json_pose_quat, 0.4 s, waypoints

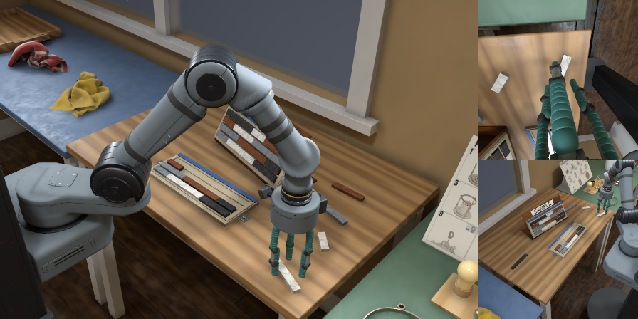R 399 -381 36, -1 0 -100, -77 -63 1, 54. Base. Camera -255 -853 875, 59 57 -57, 70 -71 1
{"arm": {"position": [0.399, -0.381, 0.036], "rotation": [0.003, 0.904, -0.428, -0.003], "gripper": 0.054}, "base": [0.000, 0.000, 0.000]}

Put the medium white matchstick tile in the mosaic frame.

{"arm": {"position": [0.399, -0.381, 0.021]}}
